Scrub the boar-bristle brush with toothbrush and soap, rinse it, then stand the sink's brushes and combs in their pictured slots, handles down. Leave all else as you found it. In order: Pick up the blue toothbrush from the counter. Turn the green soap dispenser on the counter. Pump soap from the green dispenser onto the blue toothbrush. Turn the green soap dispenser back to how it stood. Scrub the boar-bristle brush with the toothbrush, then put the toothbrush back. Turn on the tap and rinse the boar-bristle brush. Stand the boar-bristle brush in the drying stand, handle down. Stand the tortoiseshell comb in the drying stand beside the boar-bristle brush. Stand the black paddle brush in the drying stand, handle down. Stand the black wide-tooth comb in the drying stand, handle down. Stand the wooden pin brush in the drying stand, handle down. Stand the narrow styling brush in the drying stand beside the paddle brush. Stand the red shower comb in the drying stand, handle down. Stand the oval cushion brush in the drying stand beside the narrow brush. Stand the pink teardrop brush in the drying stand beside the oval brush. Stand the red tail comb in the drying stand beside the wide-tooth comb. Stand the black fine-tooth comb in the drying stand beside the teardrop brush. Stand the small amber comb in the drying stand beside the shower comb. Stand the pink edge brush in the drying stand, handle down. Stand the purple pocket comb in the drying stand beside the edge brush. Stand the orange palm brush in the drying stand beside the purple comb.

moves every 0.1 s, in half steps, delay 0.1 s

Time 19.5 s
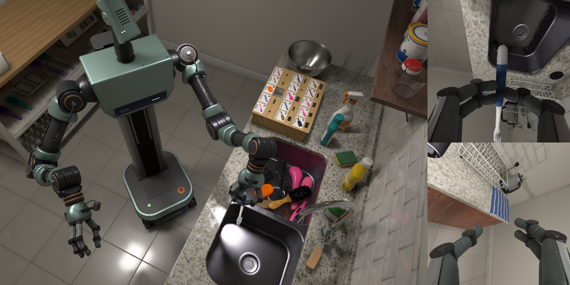C556 R423746310539546420480419444054t500464646i512535646m488535646e348768392 L546752353480585451595505470007t500514629i512490630m488491630e525749437

B520532574
B521534580
B522537584
B523538587
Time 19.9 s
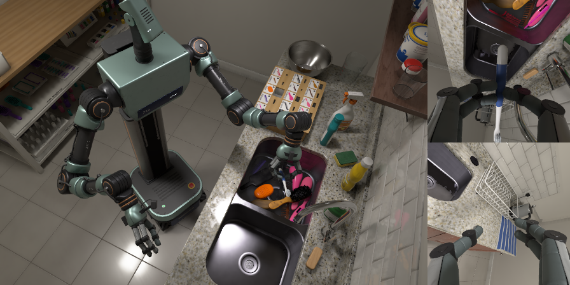C556 R474746313554546430492419441054t500464646i512535646m488535646e384768378 L586752381490585448599506491007t500514629i512490630m488491630e548749459

B524538588
B523537586
B523538588
B522537586
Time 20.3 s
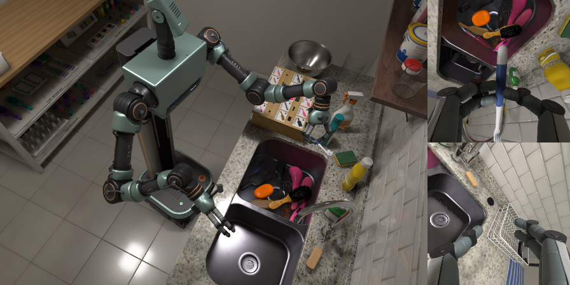C556 R527746327568546443505419441054t500464646i512535646m488535646e430768370 L621752418502585447599506512007t500514629i512490630m488491630e569749490

B522536585
B522535582
B521533576
B519530570
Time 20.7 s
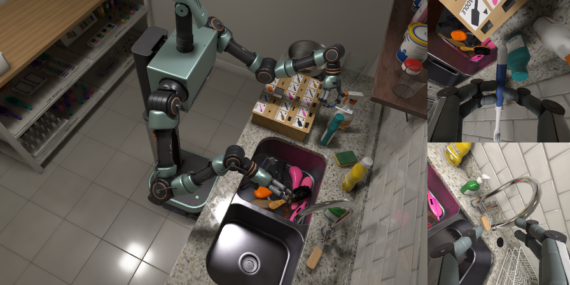C556 R585746361581546464521419445054t500464646i512535646m488535646e475768375 L651752473516585450592506539007t500514629i512490630m488491630e581749524

B517527564
B516525560
B515522552
B513519544
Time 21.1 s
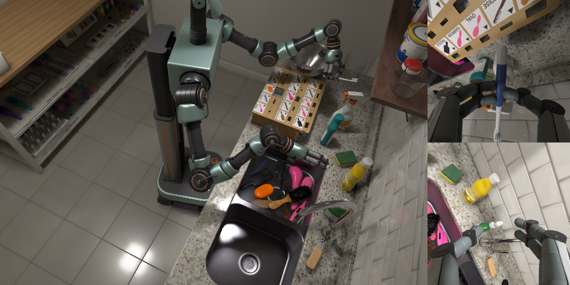C556 R619746393587546479531419450054t500464646i512535646m488535646e508768385 L663752515525585454583506555007t500514629i512490630m488491630e585749552

B510515536
B508511527
B505507518
B503503509
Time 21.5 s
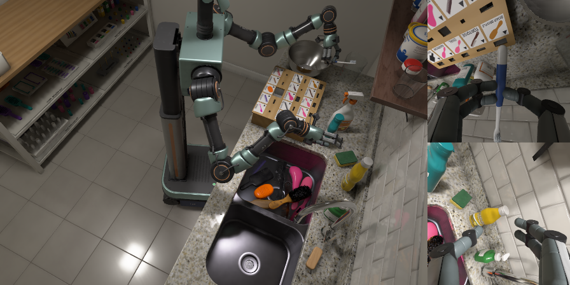C556 R637746414588546489536419454054t500464646i512535646m488535646e527768395 L667752541530585456577506564007t500514629i512490630m488491630e584749568

Lt500485490i500510496
hold
hold
hold
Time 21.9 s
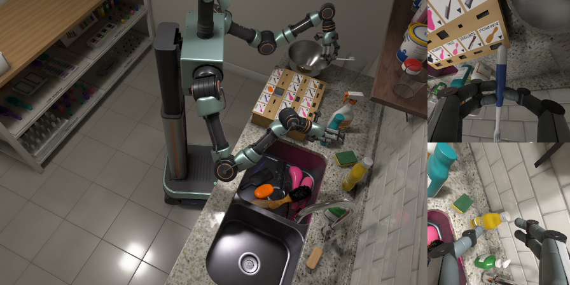C556 R638746417588546490537419454054t500464646i512535646m488535646e529768396 L666752544531585457575506565007t500514629i512490630m488491630e584749571

hold
hold
hold
hold
